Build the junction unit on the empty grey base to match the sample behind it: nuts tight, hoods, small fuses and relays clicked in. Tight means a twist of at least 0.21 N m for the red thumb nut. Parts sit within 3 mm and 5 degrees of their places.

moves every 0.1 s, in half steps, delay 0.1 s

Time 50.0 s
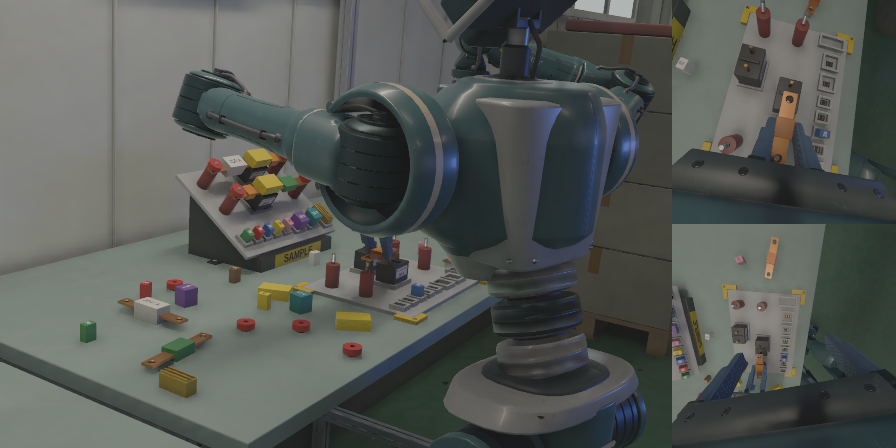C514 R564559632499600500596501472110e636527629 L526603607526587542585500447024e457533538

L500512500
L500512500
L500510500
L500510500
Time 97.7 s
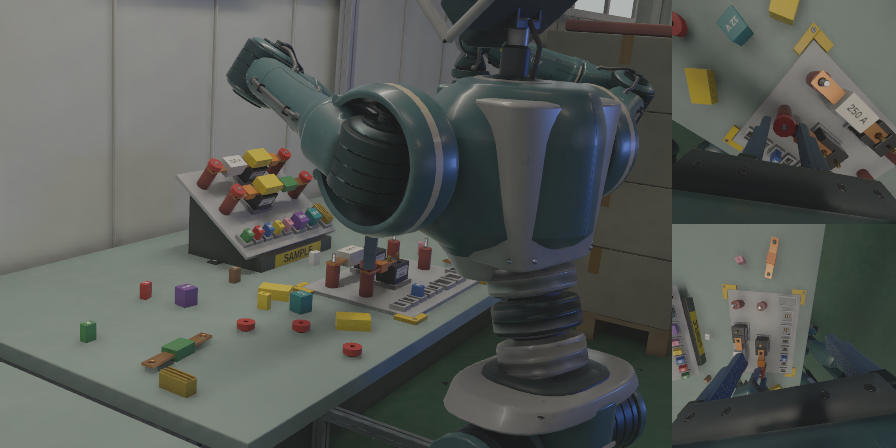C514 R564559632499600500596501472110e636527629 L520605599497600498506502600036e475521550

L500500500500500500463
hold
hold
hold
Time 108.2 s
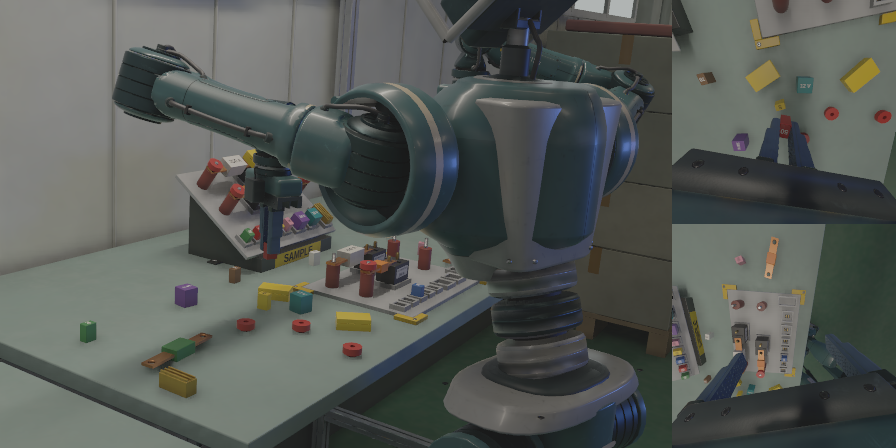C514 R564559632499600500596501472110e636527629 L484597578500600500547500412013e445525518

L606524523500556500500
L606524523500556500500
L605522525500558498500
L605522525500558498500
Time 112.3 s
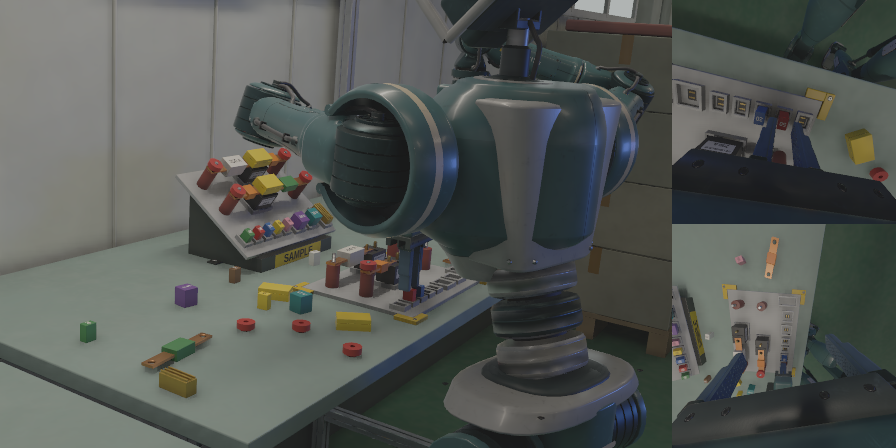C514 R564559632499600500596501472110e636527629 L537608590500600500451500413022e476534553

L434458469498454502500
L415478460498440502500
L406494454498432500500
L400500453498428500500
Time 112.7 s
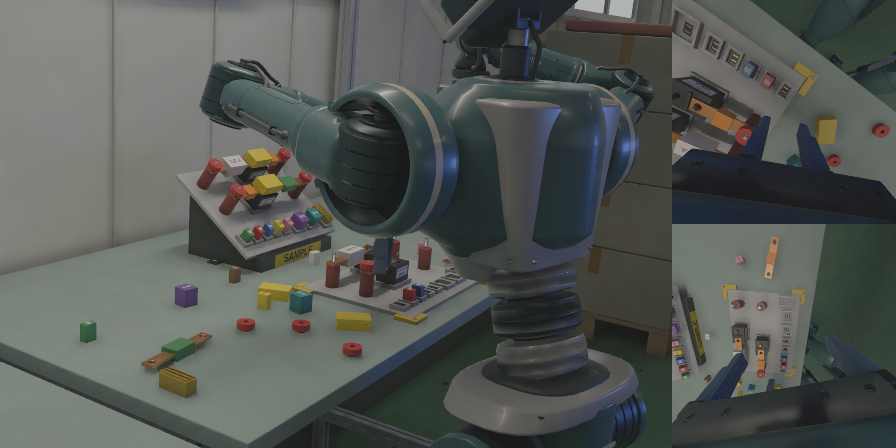C514 R564559632499600500596501472110e636527629 L520602582500600499491499400038e461529541

L400502453498428502500
L402500454498430502500
L402500454500430502500e447488414
L400500453500428502500e450488407
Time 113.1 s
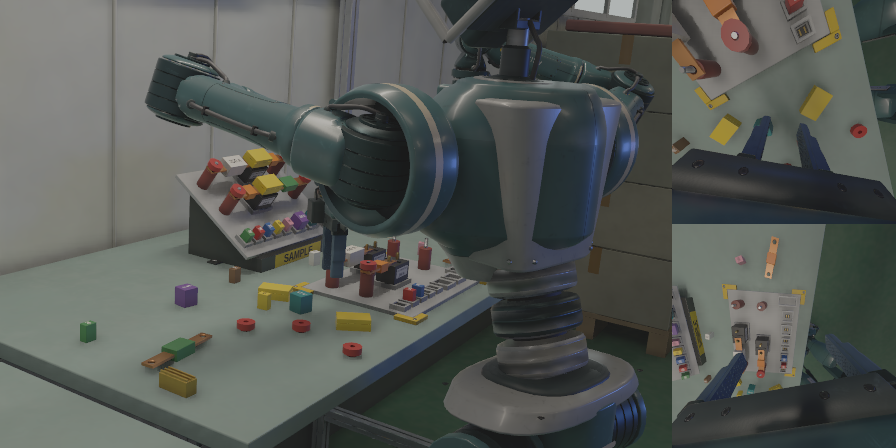C514 R564559632499600500596501472110e636527629 L502602573500600499536499407038e450527528

L398500453498428502500e457496406
L400500453498428500500e464496401
L401502451500428502500
L402500454500430502500
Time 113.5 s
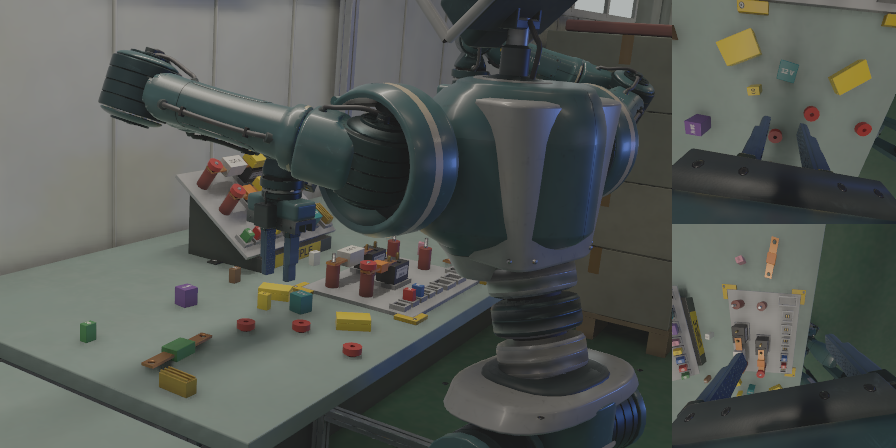C514 R564559632499600500596501472110e636527629 L480602563501600499579499439038e441526507

L400500453498430502500
L400500453498428502500
L399500451500428502500
L398500453500428502500e501506419
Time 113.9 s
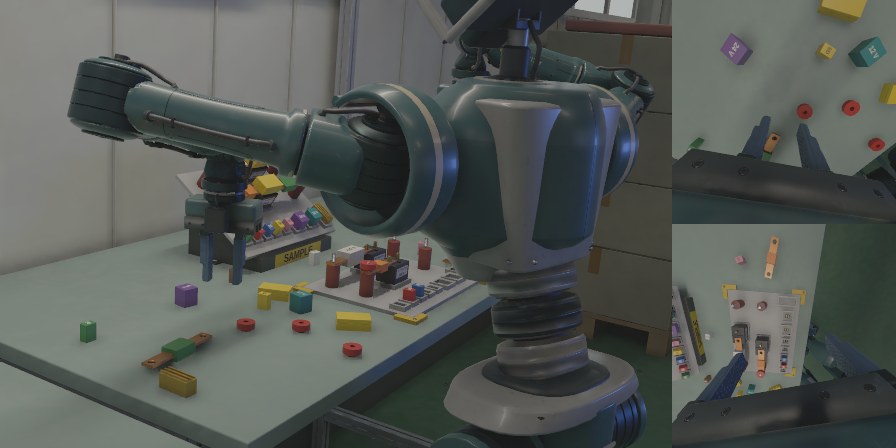C514 R564559632499600500596501472110e636527629 L459602553501600499599499488038e437528487

L400500453500430502500e505504432
L402500454500430502500e507506442
L403500452500430502500
L402500454500430502500
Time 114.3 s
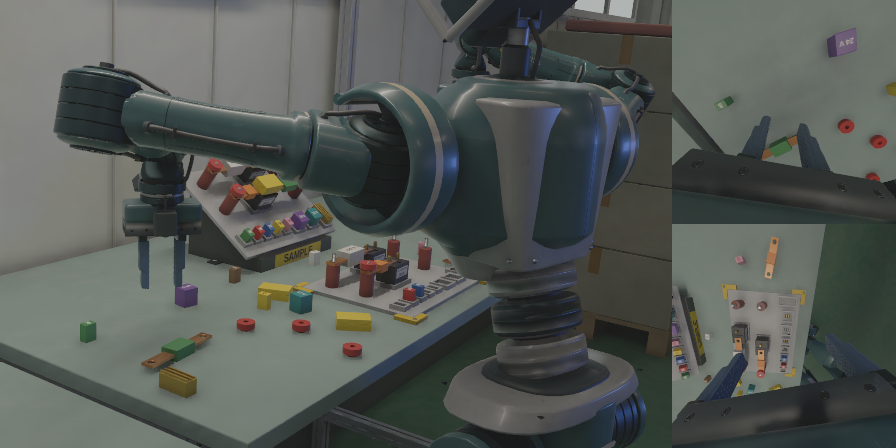C514 R564559632499600500596501472110e636527629 L438603542501600500592499540038e438529472

L404502454500432500500
L421516463500442500500
L444534473500458502500
L464544484500474502500
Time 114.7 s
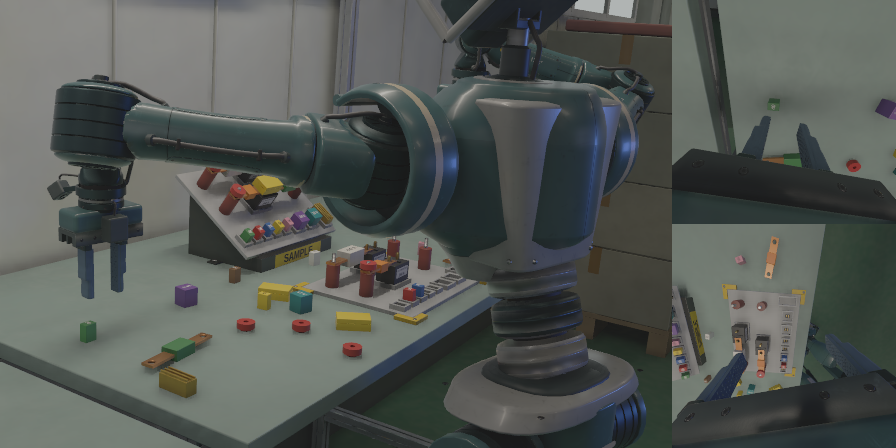C514 R564559632499600500596501472110e636527629 L418606533501600500561499579038e439533464

L485540493
L496528497500498502500
hold
L502502500500500500500
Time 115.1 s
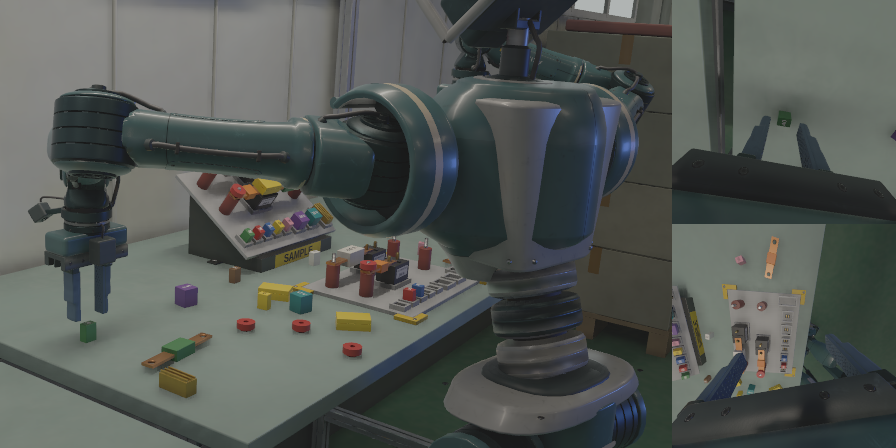C514 R564559632499600500596501472110e636527629 L416612532500600500557500582038e439535465

hold
hold
L500506500
L500512500500498500500
L502522500500496500500
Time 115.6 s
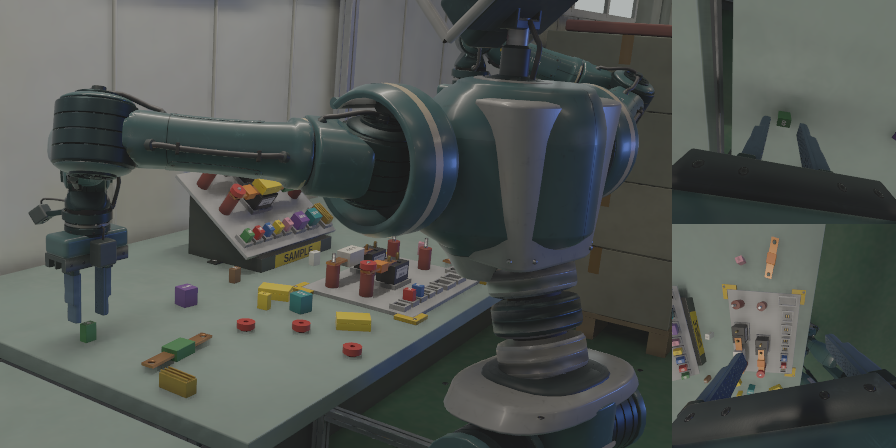C514 R564559632499600500596501472110e636527629 L416613532501600500557500582038e439535465

L502528500502494500500e499500504
L500526500502494500500
L500516500
L502508500
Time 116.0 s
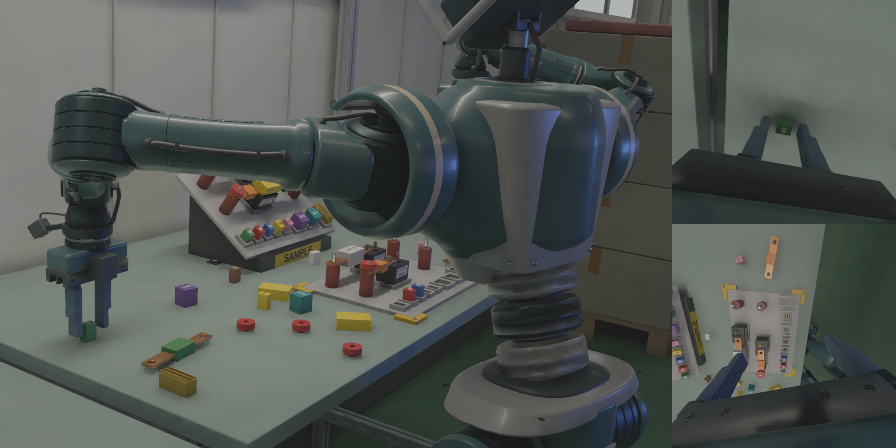C514 R564559632499600500596501472110e635527629 L417618532501600501554499584038e439536466

hold
L500500500
L500500500500500500462
hold
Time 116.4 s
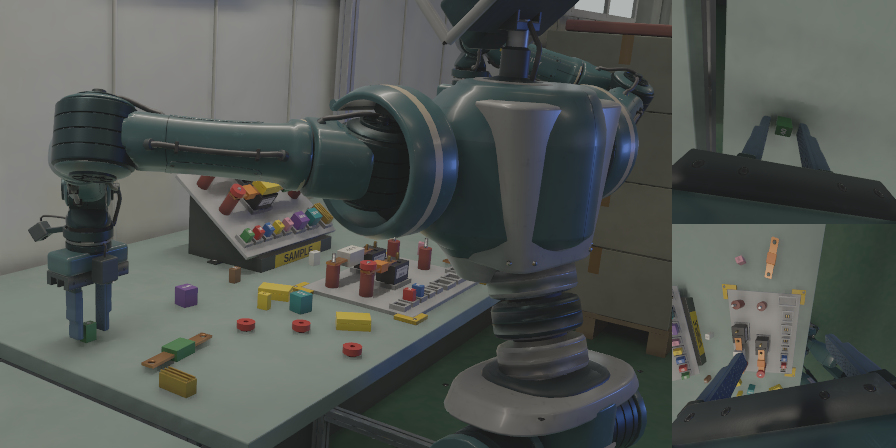C514 R564559632499600500596501472110e635527629 L417619532501600501554499584038e439536466

hold
hold
hold
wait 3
L500486500
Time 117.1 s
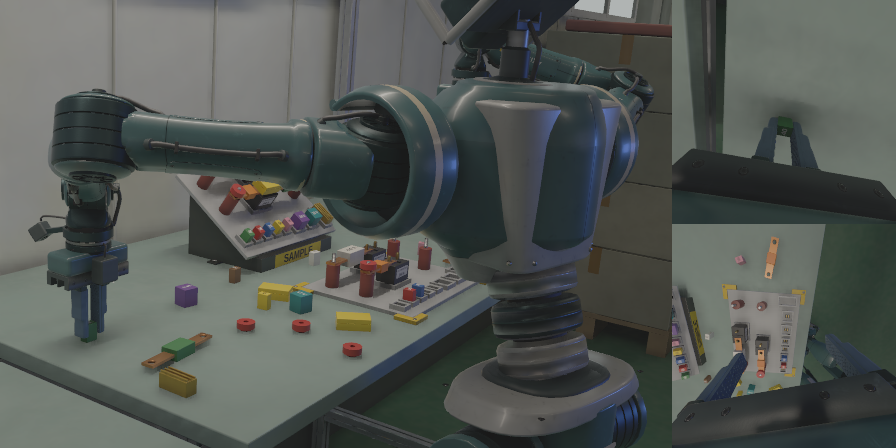C514 R564559632499600500596501472110e635527629 L417619532501600501554499584019e439536466

L502472502
L513456508500506500500
L532450513500512500500
L557462525500522500500
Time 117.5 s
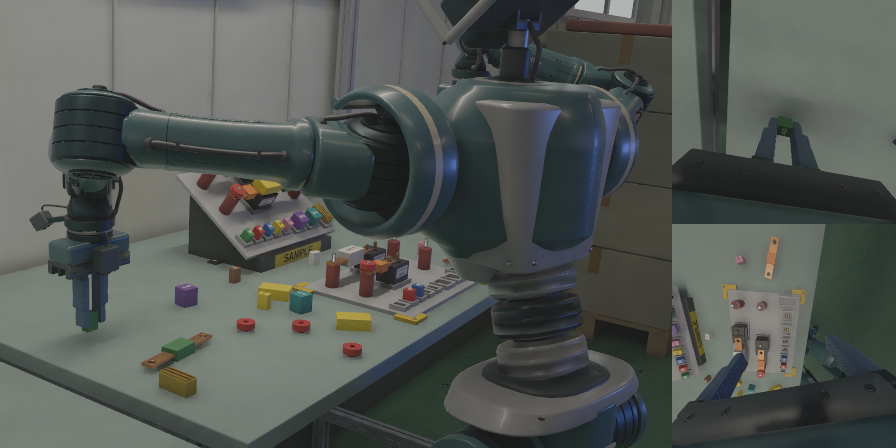C514 R564559632499600500596501472110e635527629 L418613533501600501555499583019e439534465

L579482535500530500500
L594496542498536500500
L600500545500538500500e491488541
L604500545500538498500e491488553
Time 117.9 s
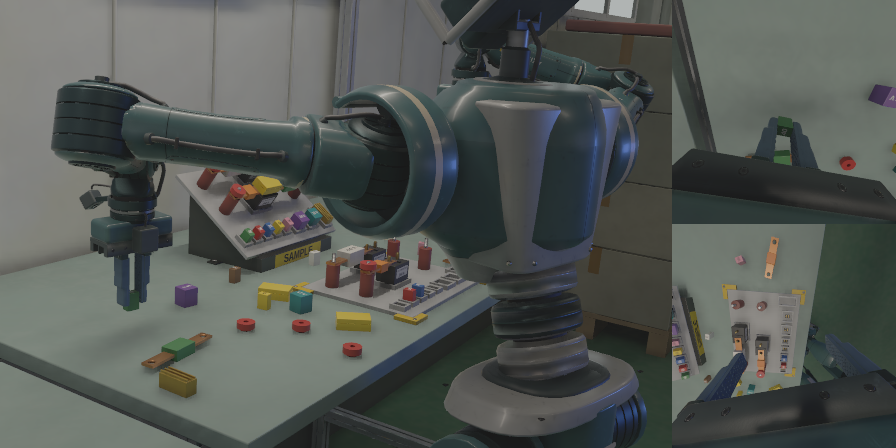C514 R564559632499600500596501472110e635527629 L433608539500600500571500570019e438532468

L602500545500538498500e492486560
L602500545500538500500e495488570
L602500545500538500500e498490577
L604500543500538498500e503492584
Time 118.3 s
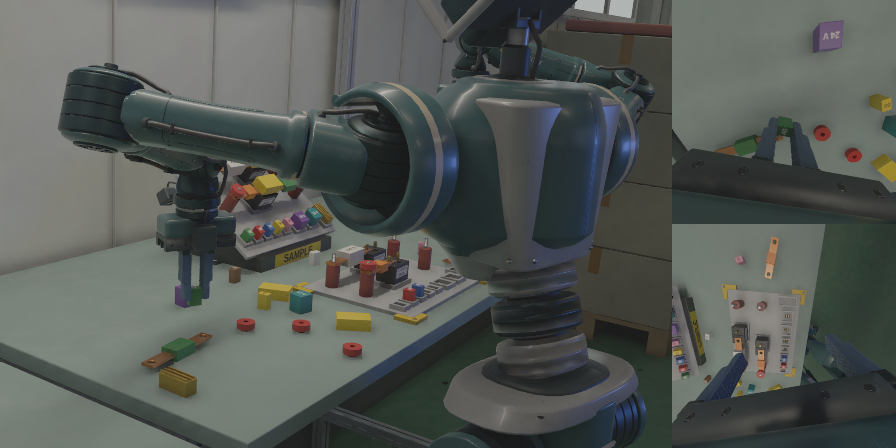C514 R564559632499600500596501472110e636527629 L458608550500600500590500544019e437529486

L602500543500538498500
L602500545500540498500
L602500545500538500500
L602500545500538500500
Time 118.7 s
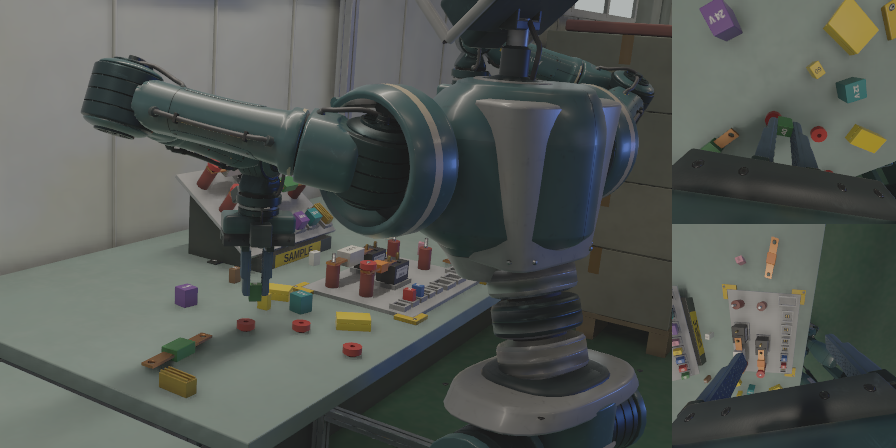C514 R564559632499600500596501472110e635527629 L477608559500600500598500520019e439528500

L602500543500538498500e536498599
L602500543500538498500e547496599
L602500545502538500500
L600500545500538500500
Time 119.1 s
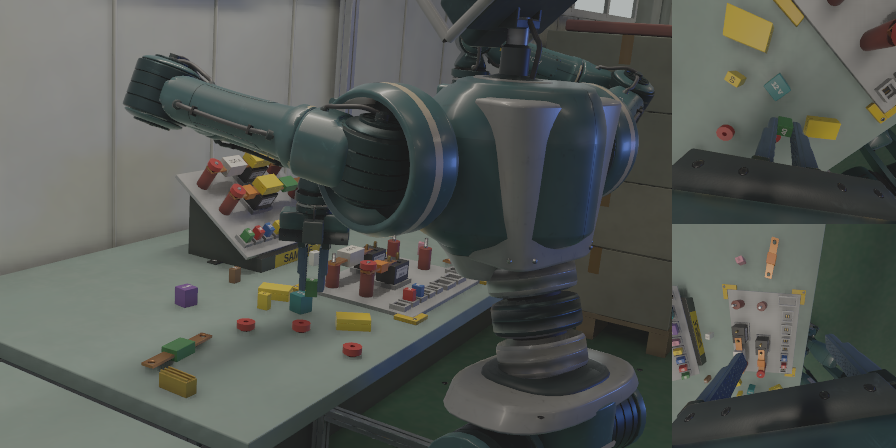C514 R564559632499600500596501472110e636527629 L502608569500600499599500488019e450528528

L600498545500538498500
L600498543500538498500
L597500540502536500500
L581504536502530500500
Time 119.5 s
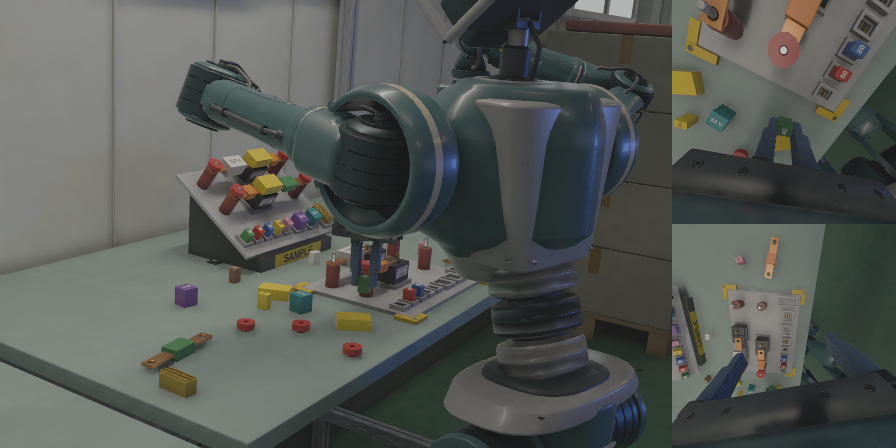C514 R564559632499600500596501472110e635527629 L520608578500600499593500464019e461530541

L560512528500522500500
L534520516500514498500
L513522506
L502514502
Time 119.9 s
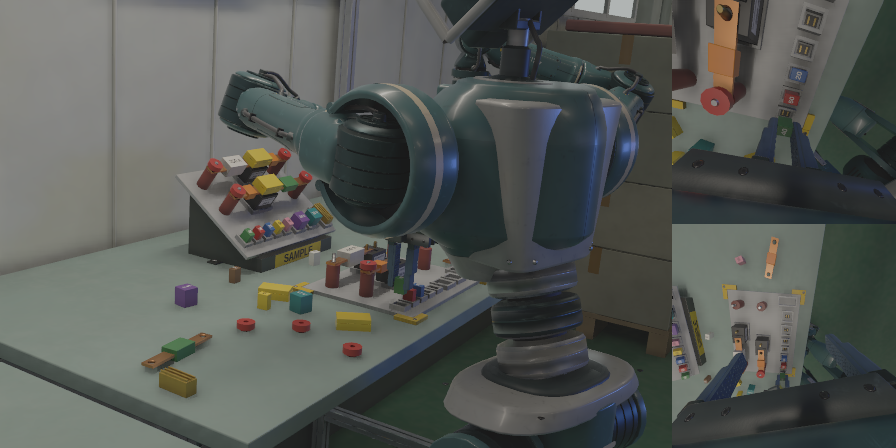C514 R564559632499600500596501472110e636527629 L534610584499600499585500448019e472533550

L500506500
hold
hold
hold
L498504498500502502500
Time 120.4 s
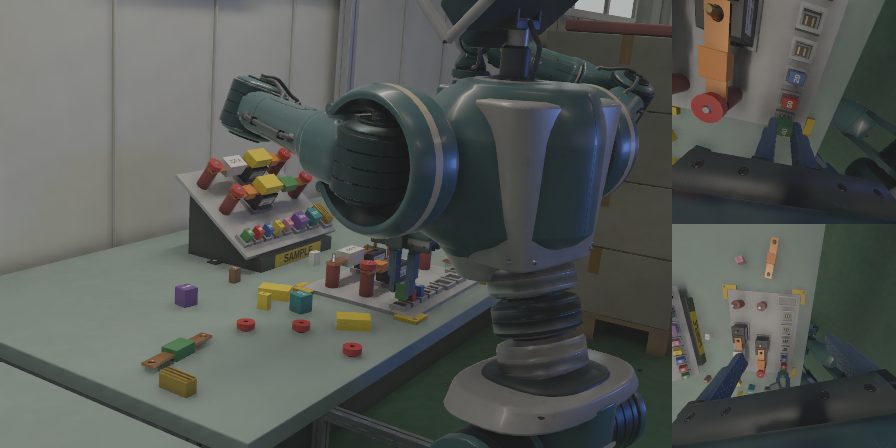C514 R564559632499600500596501472110e636527629 L534612584500600500585500448019e473534551

L498508498
L498510500
L500510500
L500510500
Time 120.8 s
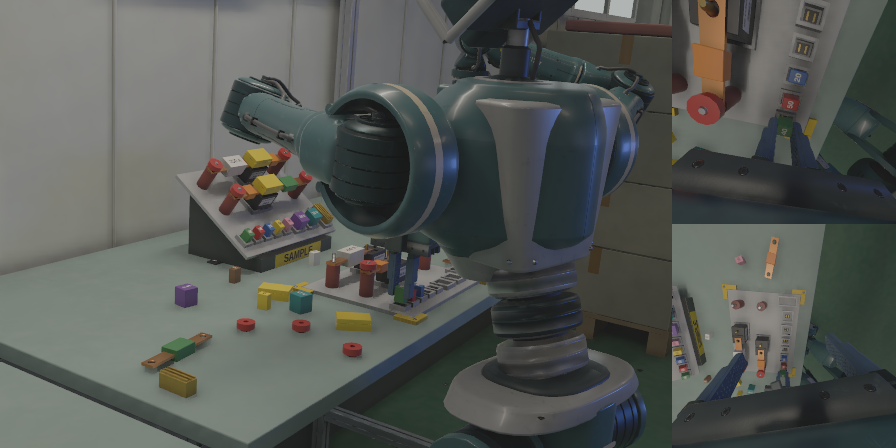C514 R564559632499600500596501472110e636527629 L534614584499600499585501447019e473535551

L500510500
L500512502
L500514502
L500516502
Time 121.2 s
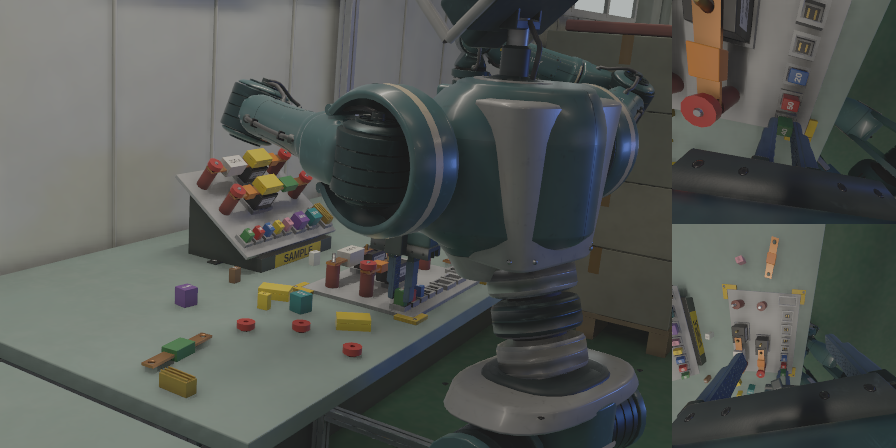C514 R564559632499600500596501472110e636527629 L534615584499600499585501447019e473536551

L500518502
L500520502
L500522502
L500512502
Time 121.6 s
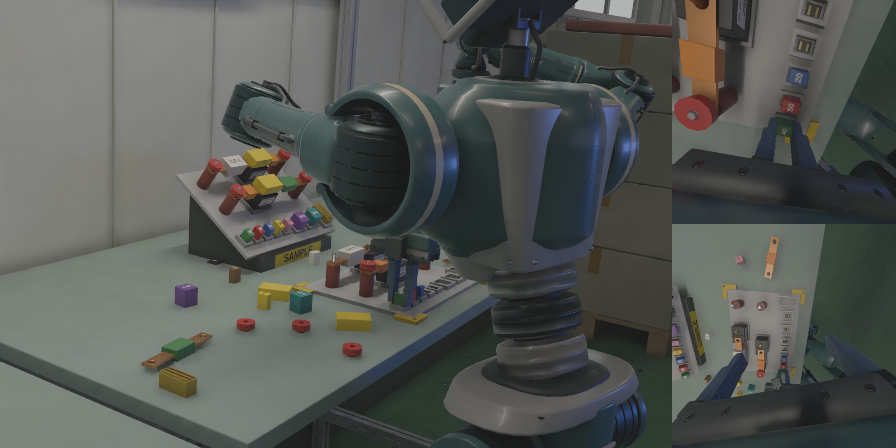C514 R564559632499600500596501472110e636527629 L534617584498600499585501447019e473537551

L500506502
L500502502
L500498502
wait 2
R503510507500502500460 L500498502500500500510
R505522517500506500460 L500498502502500500509
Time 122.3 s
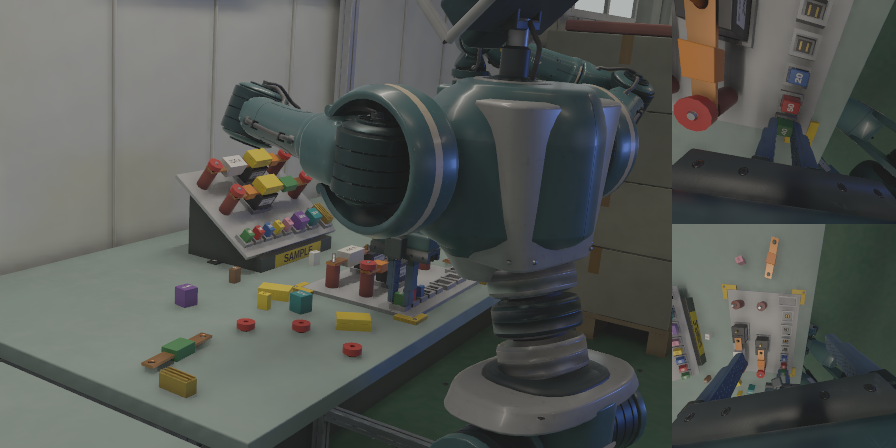C514 R564559632499600500596501472110e636527629 L534617584499600499585501447019e473537551

R509542532500512500460
R511558544500516500460 L500500500500500500500
R514572553500518500460
R517580559500520500462 L500498500
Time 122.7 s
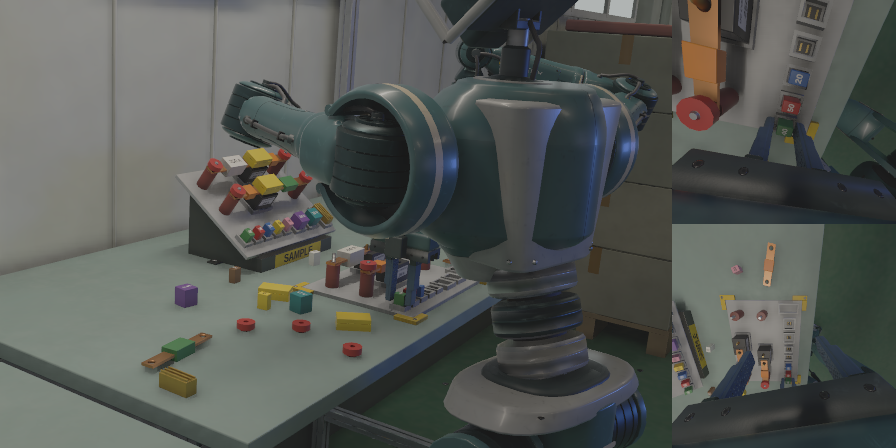C514 R566567638499600500594501465081e638530628 L534616584498600500585501447028e473536551

R518584562500522500500 L500490498
R518584564502522500500 L500478498
R516584563502522502500 L500456500
R516582561500522502500 L500436500
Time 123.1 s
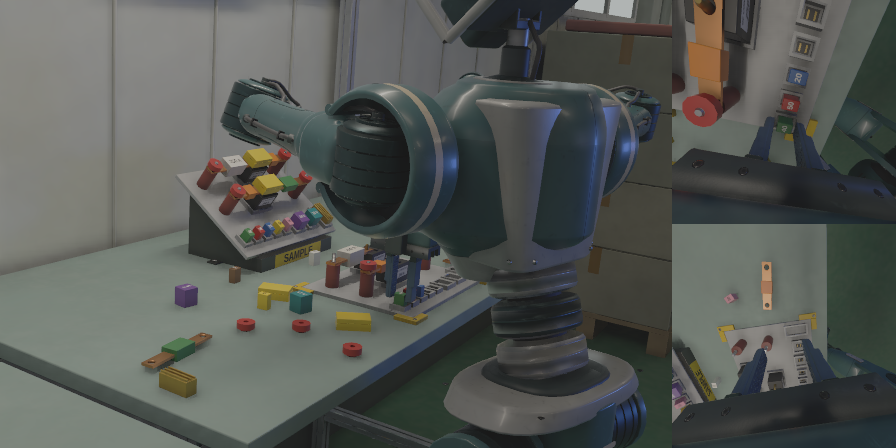C514 R570587653499600500586500449043e640536628 L534613584499600500585501447028e473534551

R518582562500522500500e491506505 L500428500
R516582561502522500500 L498430500
R513576557502520500500 L498448500
R511568546502516500500 L500468500
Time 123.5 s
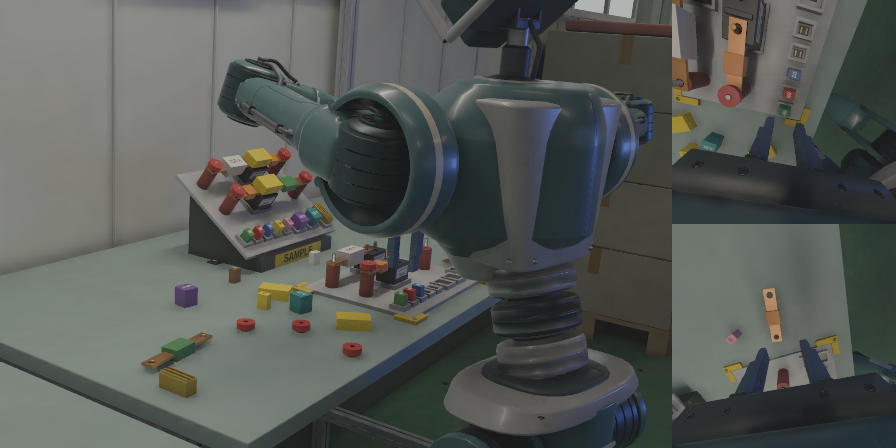C514 R574605666499600500576500435043e637538630 L534598584499600500585501447028e471526549

R507550530502510500500 L500486500
R502534512 L500496500
R499516504 L500500500
hold
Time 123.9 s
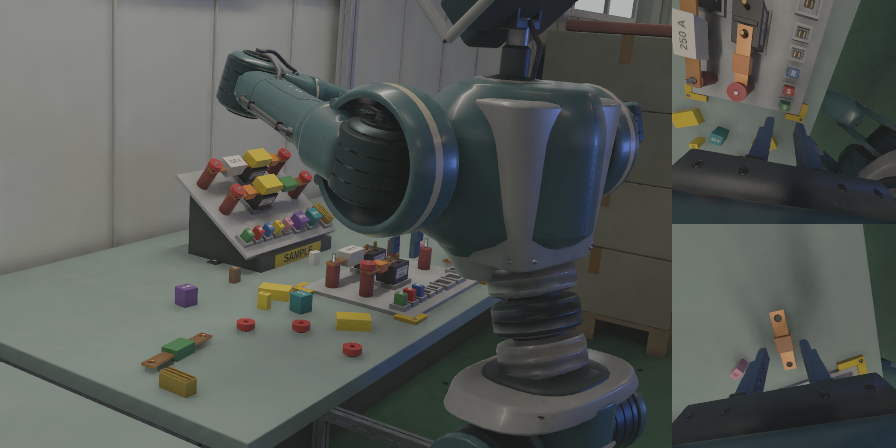C514 R575615672500600500572500431043e635540631 L534595584499600500585501447028e471525548

hold
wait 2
R500510500
R500522498500502502500
R500528498
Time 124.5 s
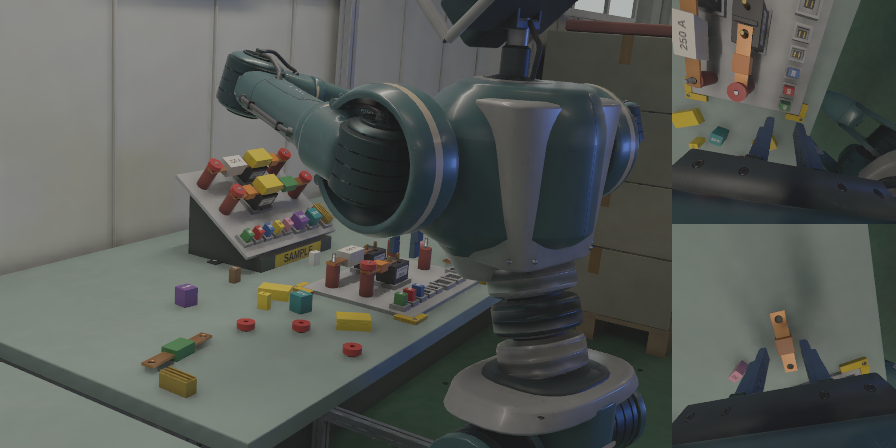C514 R575616672499600501572501431043e635540631 L534595584499600500585501447028e471525548

R500524498
R500514500
hold
hold
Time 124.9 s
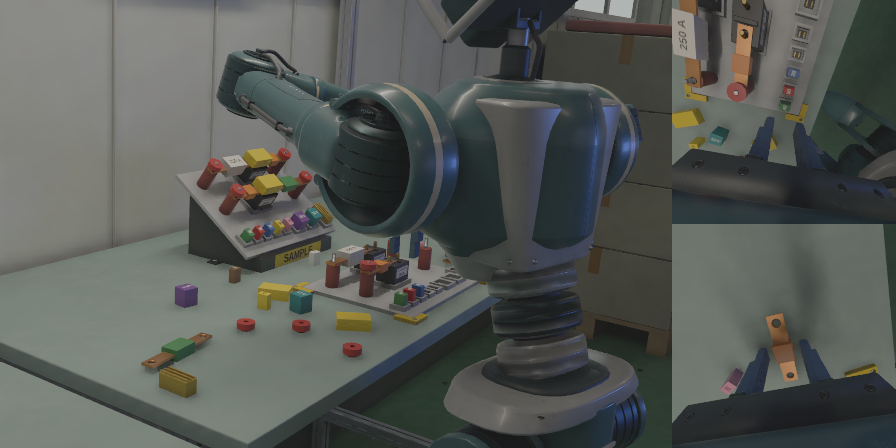C514 R575620672499600500572501430043e634541631 L534595584499600500585501447028e471525548

R500500498500500500460
R500500498500500500460
R500500500500500500460
hold
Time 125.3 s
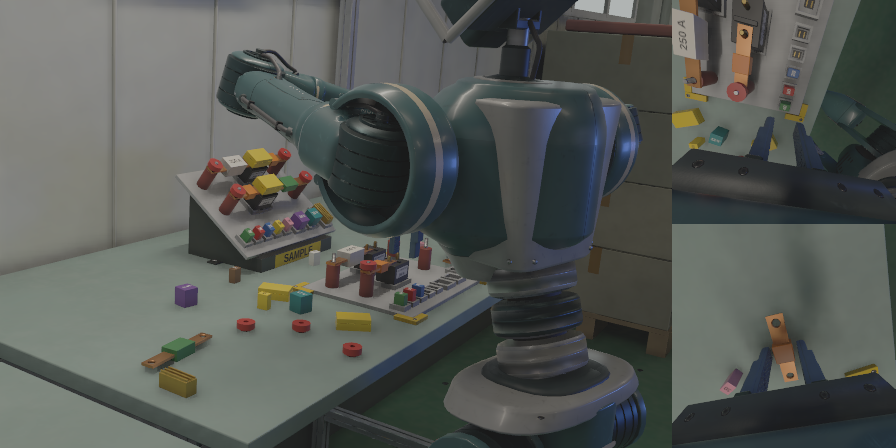C514 R575620671499600500572501430031e634541631 L534595584499600500585501447028e471525549

hold
hold
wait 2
R500490500
R498474500
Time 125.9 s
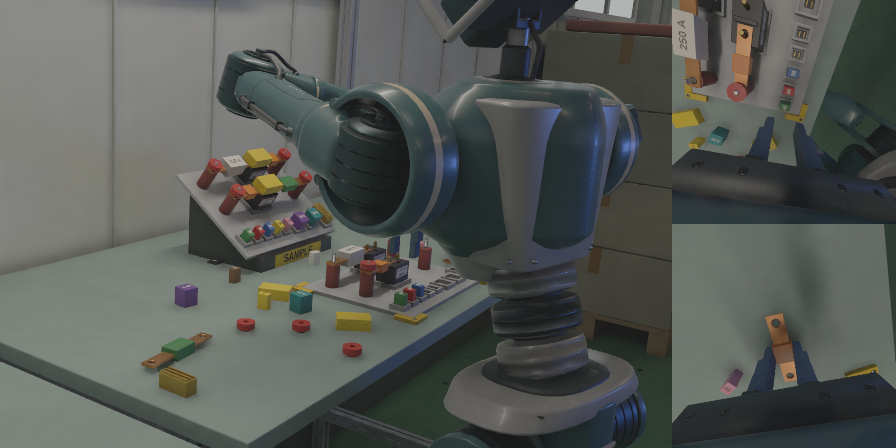C514 R575620671499600500572501430024e634541631 L534595584499600500585501447028e471525549

R490452496
R480436489
R461430475
R445432465e476474510
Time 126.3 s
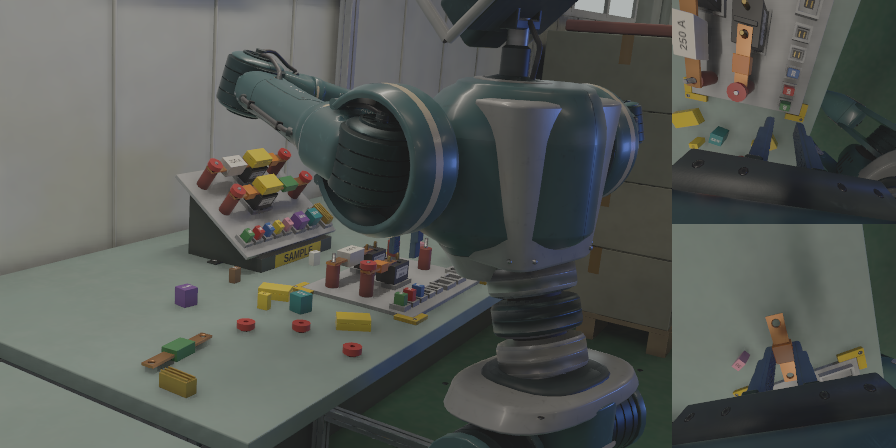C514 R571608669498600500572501430024e635539631 L534595584499600500585501447028e471525549

R430440458e461474518
R422452455500496500500
R416470454498490500500
R414484456498488500500
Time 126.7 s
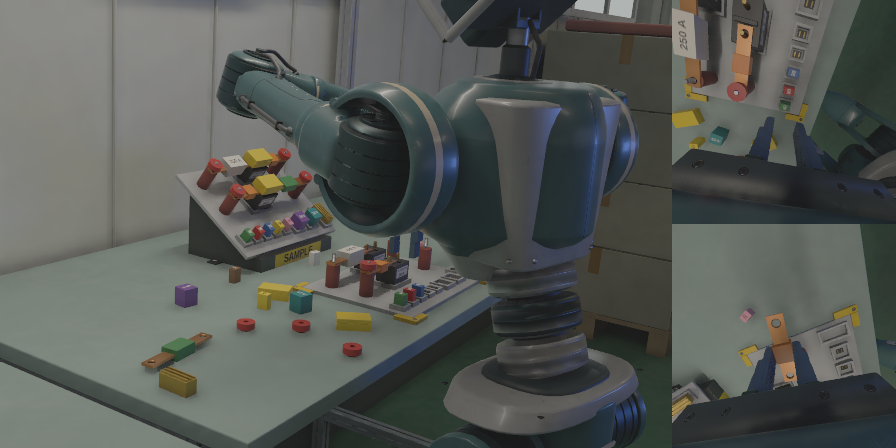C514 R555597660499600500574501433024e625534635 L534595584499600500585501447028e471525549

R410498455500484500500
R416510458500482500500
R429518466500482500500e435494512
R447518477500486500500
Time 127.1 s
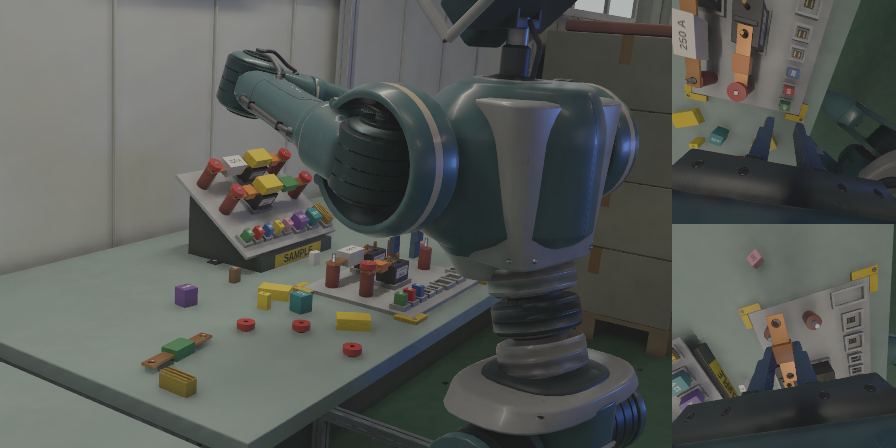C514 R537599651500600500582500442024e610533639 L534595584499600500585501447028e471526549

R468520487
R487522492
hold
R500504500
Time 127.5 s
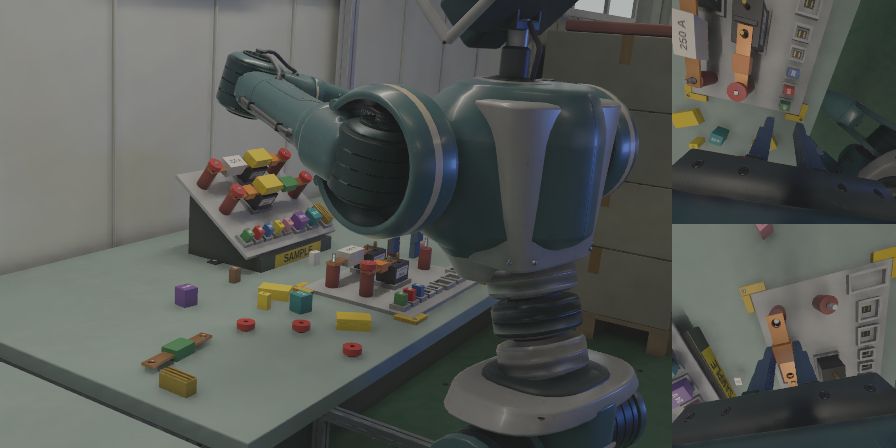C514 R532602649500600500583500445024e605534639 L534595584499600500585501447028e471526548

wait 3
R500502500
R500506502
R500510502500498500500
R500510500
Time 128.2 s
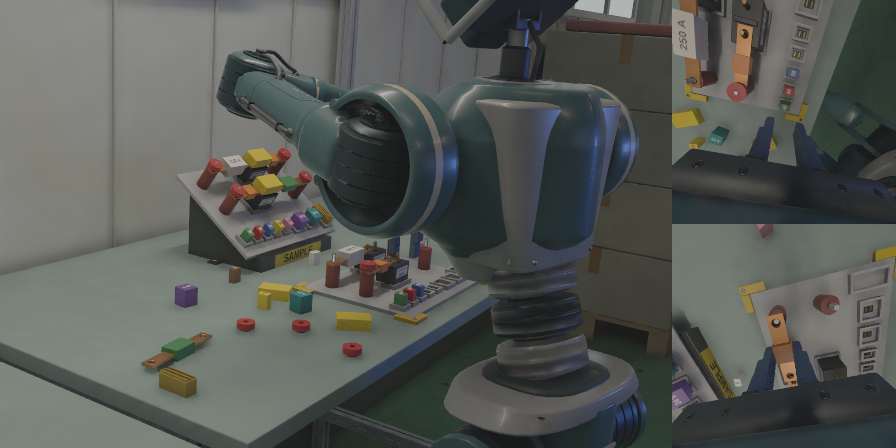C514 R532603649500600500583500445024e605535640 L534595584499600500585501447028e471526548

R500510500
R500510500
R500510500
R500510500
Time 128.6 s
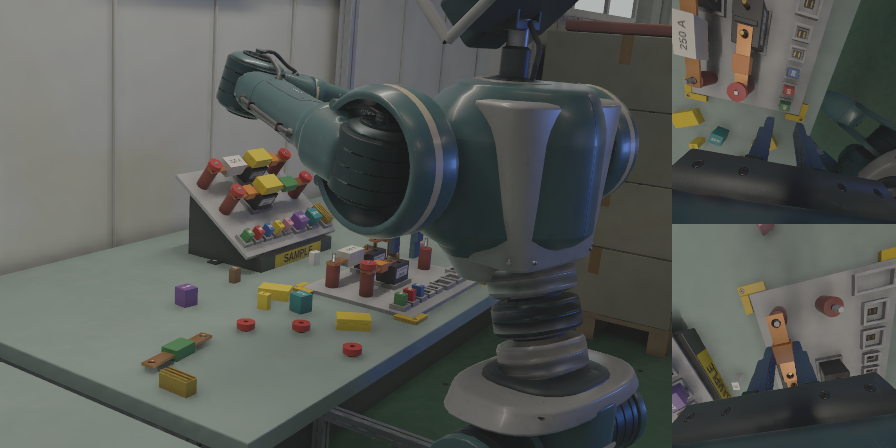C514 R532605649500600500584500446024e605535640 L534595584499600500585501447028e471526548

R500510500
R500510500
R500510500
R500510500
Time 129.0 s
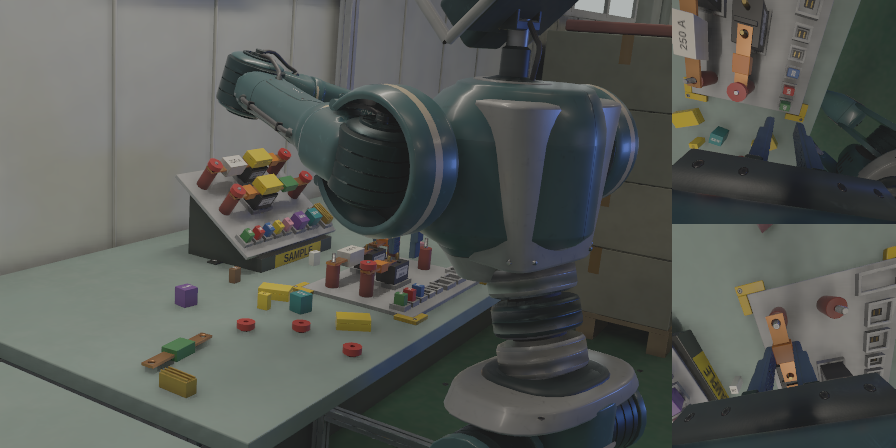C514 R532608649500600500584500446024e605536640 L534595584499600500585501447028e471526548

R500508500
hold
hold
R500500500
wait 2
